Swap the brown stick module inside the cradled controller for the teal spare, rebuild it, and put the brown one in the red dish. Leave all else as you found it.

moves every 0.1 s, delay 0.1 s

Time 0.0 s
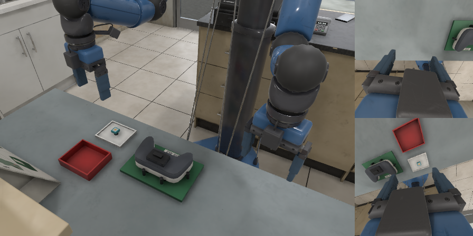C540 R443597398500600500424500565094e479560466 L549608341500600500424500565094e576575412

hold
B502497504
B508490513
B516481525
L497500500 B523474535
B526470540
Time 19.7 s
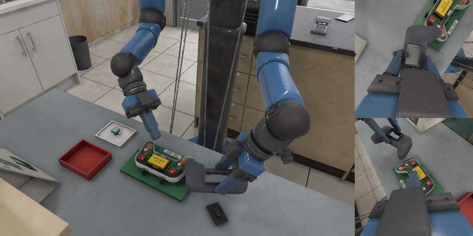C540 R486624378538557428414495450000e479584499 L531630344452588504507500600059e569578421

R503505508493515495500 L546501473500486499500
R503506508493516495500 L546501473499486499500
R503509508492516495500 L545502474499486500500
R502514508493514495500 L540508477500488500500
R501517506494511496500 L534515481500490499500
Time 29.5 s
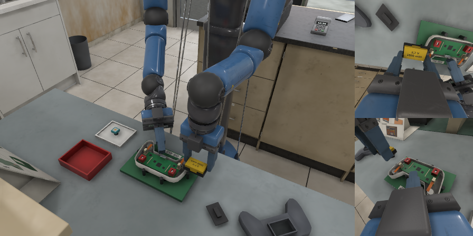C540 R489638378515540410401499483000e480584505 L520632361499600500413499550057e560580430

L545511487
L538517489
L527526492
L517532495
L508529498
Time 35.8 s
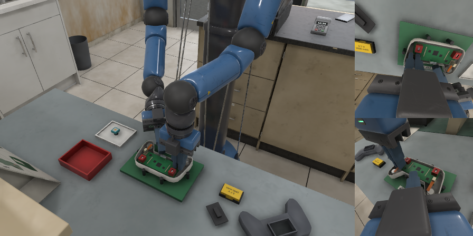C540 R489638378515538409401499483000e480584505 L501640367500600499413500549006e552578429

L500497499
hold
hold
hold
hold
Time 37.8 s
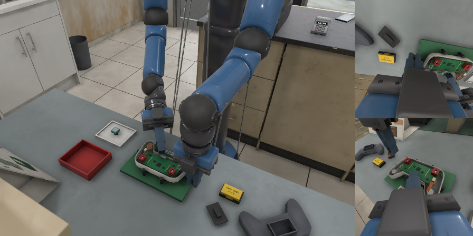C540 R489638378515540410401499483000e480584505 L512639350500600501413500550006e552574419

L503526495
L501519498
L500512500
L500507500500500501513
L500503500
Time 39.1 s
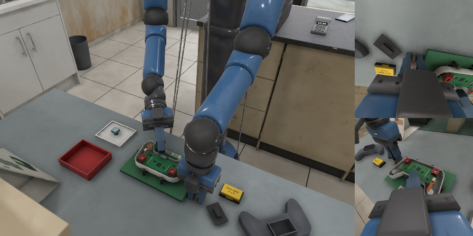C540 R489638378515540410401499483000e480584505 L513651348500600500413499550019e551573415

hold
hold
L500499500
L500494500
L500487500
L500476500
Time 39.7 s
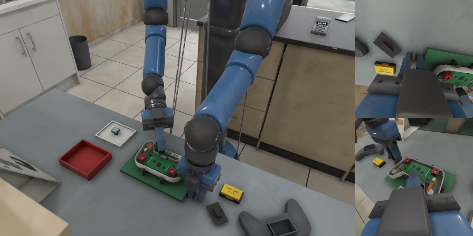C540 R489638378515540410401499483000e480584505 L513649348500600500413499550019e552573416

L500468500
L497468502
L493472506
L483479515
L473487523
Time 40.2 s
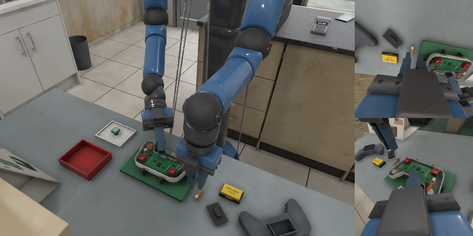C540 R489638378515540410401499483000e480584505 L512634350499600500413499550019e552574418

L466494529
L462498532
L461499534
L461499534
L463500532
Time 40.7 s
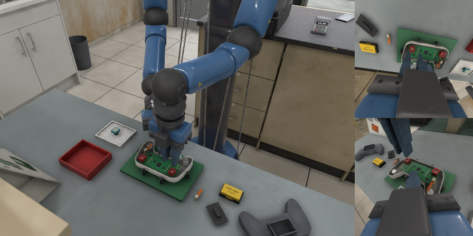C540 R489638378515540410401499483000e480584505 L492630368500600500413500550019e546575426

L466501529
L473504523
L481508516
L490510508
L496509503500500500500
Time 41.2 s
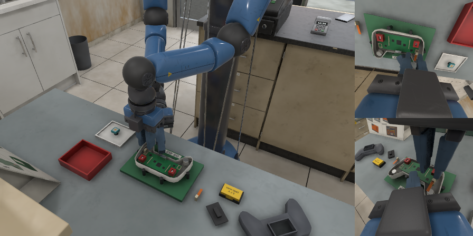C540 R489638378515540410401499483000e480584505 L478632380500600500413500550019e541574429

L499505501
hold
hold
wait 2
L500506500
L500512499
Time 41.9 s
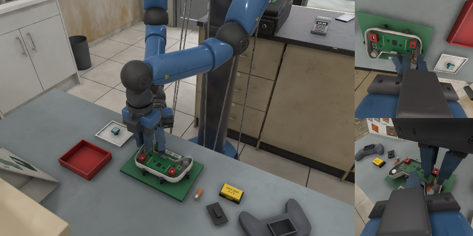C540 R489638378515540410401499483000e480584505 L477635381500600500413500550019e540574429

L500513500
L499510500
L500506500
L500502500
hold
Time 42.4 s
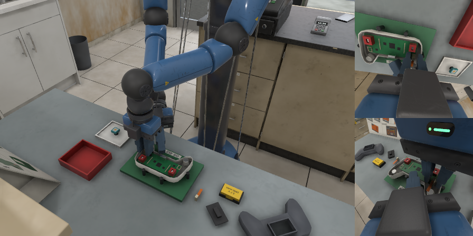C540 R489638378515540410401499483000e480584505 L476640381500600500413500550019e540574429

L500500500500500500481
hold
hold
hold
hold
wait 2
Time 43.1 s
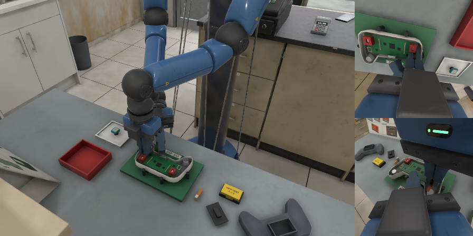C540 R489638378515540410401499483000e480584505 L476640381500600500413500550006e540574429

hold
R500505501
R500509501
R500512501 L500498500
R500514501 L500495500
L500493500
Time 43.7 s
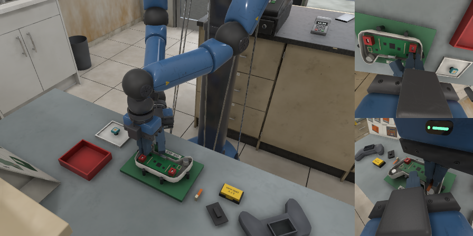C540 R489638378515539409401499483000e480584505 L476640381500600499413500550006e540574429

L500492500
R499513501
L499499499
L499501498
hold
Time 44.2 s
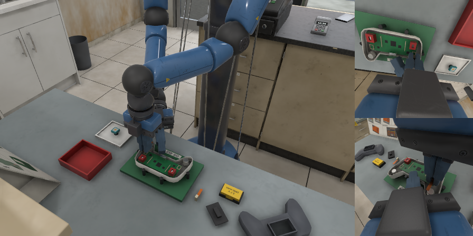C540 R489638378515538409401499483000e480584504 L477638381500600500413500550006e540574429

hold
hold
L499501497
L499502496
hold
hold
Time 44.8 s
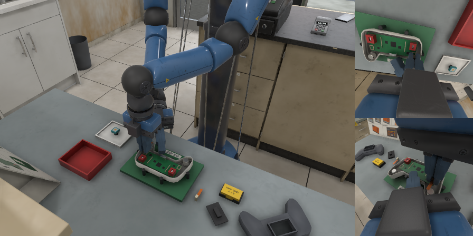C540 R489638378515538409401499483000e480584504 L477638381500600500413500550006e540574429

R500509501 L499495498
R500505501 L499489498
R500501500 L500482499
R499499500 L502478499
R499499500 L509482496
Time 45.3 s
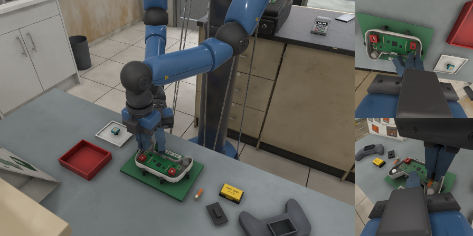C540 R489638378515540410401499483000e480584505 L476632380500600500413500550006e540574429

L518490492
L529499487
L538505483
L544507481
L547508481
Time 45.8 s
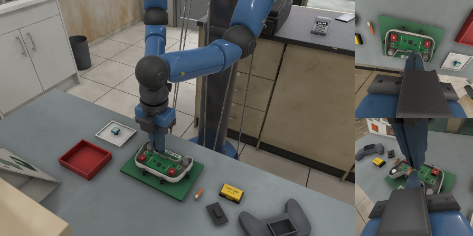C540 R489638378515541410401500483000e480584505 L488629375500600500413500550006e547577429

L547508480
L545508481
L540513483
L534520485
L524527490
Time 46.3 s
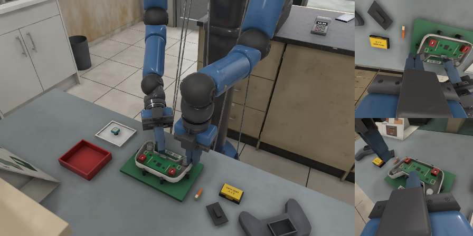C540 R489638378515541410401500483000e480584505 L513634364499600500413499550006e557580430

L514531495
L507527497
L502520499
L500513500
L500508500500500500513
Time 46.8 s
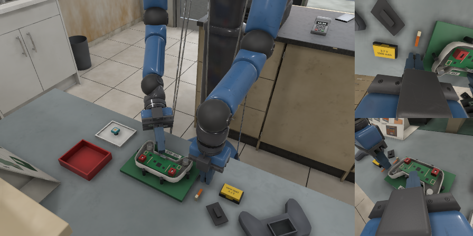C540 R489638378515541410401500483000e480584505 L520649361500600500413500550006e559580429

L500503500
hold
R500500500
hold
hold
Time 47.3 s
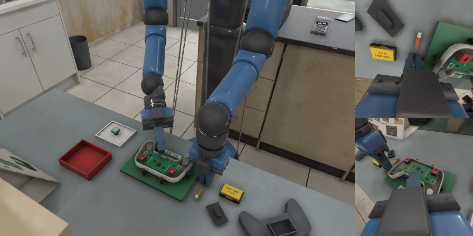C540 R489638378515541410401500483000e480584505 L520651361500600500413500550016e559580429

hold
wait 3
L500499502
hold
L500499501
hold
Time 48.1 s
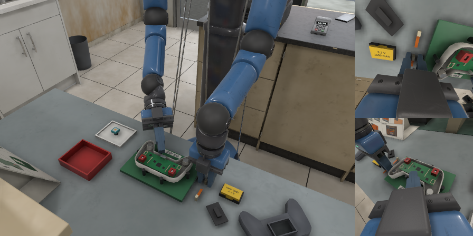C540 R489638378515541410401500483000e480584505 L520650361500600500413500550019e559580430

hold
R500496501 L500494500
R498491503 L500486500
R492485508501500500500 L500475500
R486481512503502499500 L499467501
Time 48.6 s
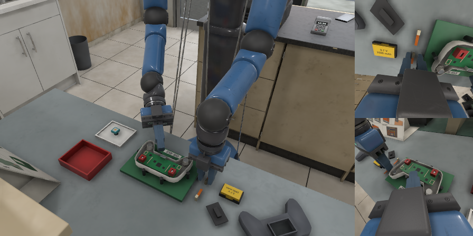C540 R488635379516541410401500483000e480584507 L520646361500600500413500550019e560580430

R481484513507506498500 L492469504
R477490511511509498500 L482476507500500500511
R475495508513511498500 L468485511
R475498505514512498525 L457493515
R476500504514512498500 L453498517
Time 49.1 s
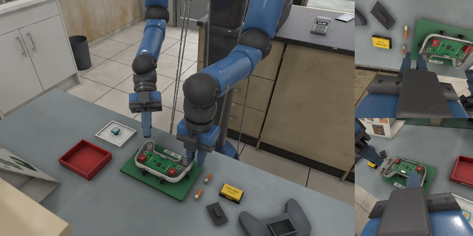C540 R475629386503558419400506500000e481584512 L508633366500600500413500550019e555579430

R478500505514512498500 L454499516
R479501506514511498500 L462500514
R479501506514511498500 L471502511
R479500505514511498500 L483505507
R480500505514511498500 L493506503
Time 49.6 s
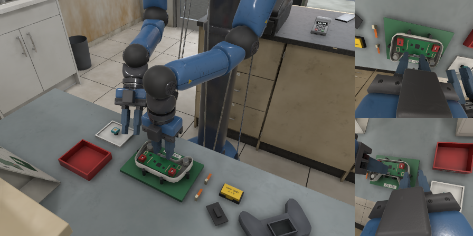C540 R463629389491578438403507523025e480584505 L489634373500600500413500550030e547576429

R480500506514512498500 L498505501
R480500506514512498500
R480500506514511498500
R481499506514510498500
R485499505511508499500
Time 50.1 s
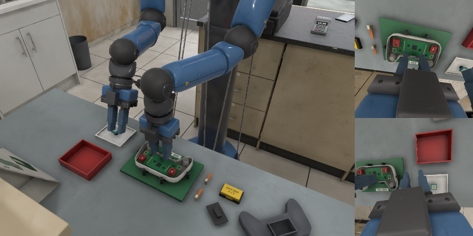C540 R452630392484591463410502544025e477583492 L489635373500600500413500550030e547576429

R490499504507506499500
R495500503504503499500
hold
R500500500
hold
L500501500
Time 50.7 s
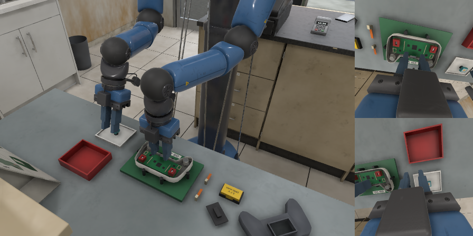C540 R449629393483594470413500549025e476582489 L489635373500600500413500550030e547576429

L500507500
L500512500
L500513500
L500511500
L500506500
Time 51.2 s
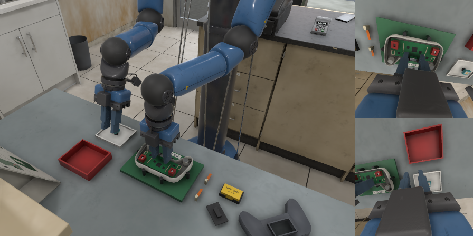C540 R449629393483594470413500549025e476582489 L489640373500600500413500550030e546576428

hold
hold
L500500501500500500470
hold
hold
hold
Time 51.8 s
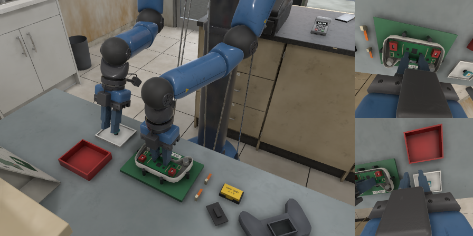C540 R449629393483594470413500549025e476582489 L489641374500600500413500550020e546576428

hold
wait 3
L500495500
L500490500
L500485500
L500483500
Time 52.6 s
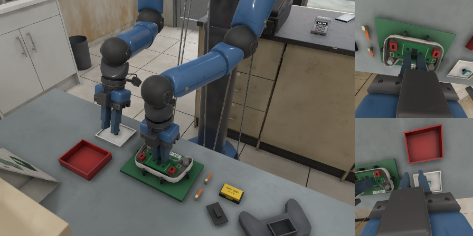C540 R449629393483594470413500549025e476582489 L489639374500600500413500550017e546576429

L500484501
L500488501
L500493500
hold
hold
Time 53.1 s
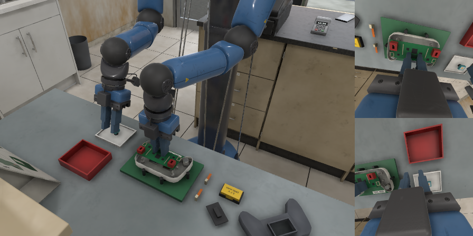C540 R449629393483594470413500549025e476582489 L488632374500600500413500550017e546576429

hold
L505500498
R501500500 L511500495
R505500498 L521500490
R511500494 L529500484
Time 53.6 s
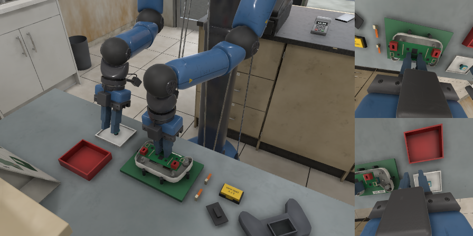C540 R450630393483594470413500549025e476582489 L492632372500600500413500550017e548577429

R521501487500501501500 L533500481
R531502481 L535501481
R538503477500500500500 L536501481
R542504476 L536500480
R543503475 L535500480
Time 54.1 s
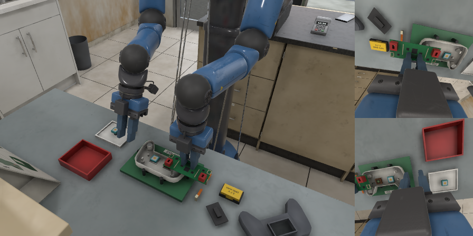C540 R467631382482594470413500550025e480580480 L512633360500600500413499550017e556578427

R543503475 L534500482
R541503476 L530500484
R538503478 L525500487
R531503481 L516500491
R524504486 L509499495
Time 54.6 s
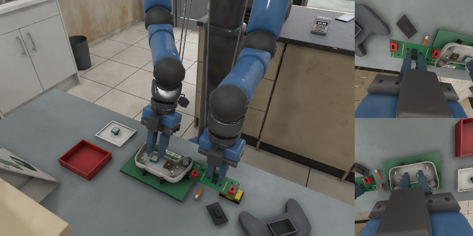C540 R487633370482594470413499550025e485575468 L526633352500600500413500550017e560578425

R514506492 L504499498
R505507498
R501504500
hold
hold
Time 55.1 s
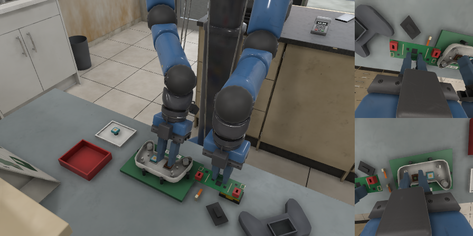C540 R492636367483594470413500550025e488572463 L528633351500600500413500550017e560578424

hold
hold
R499503500
R499507500
R500511500
R500514500
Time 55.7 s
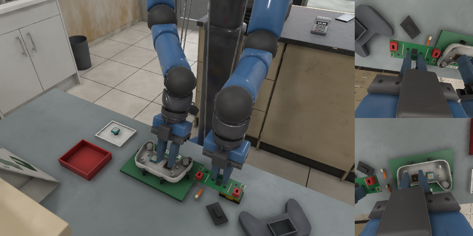C540 R492637367483594470413500550025e488571463 L528633351500600500413500550017e560578424

R500511500
R500506500
R500503500
hold
hold
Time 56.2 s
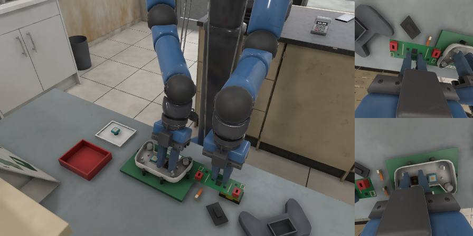C540 R492642367483594470413500550025e489571462 L528633351500600500413500550017e560578424

R500499500500500500475
hold
hold
hold
hold
hold
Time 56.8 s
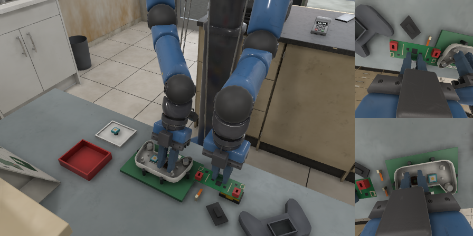C540 R492642367483594470413500550021e489571461 L528633351500600500413500550017e560578424

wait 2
R500494500
R500488500
R500482501
R498478501
R491479502
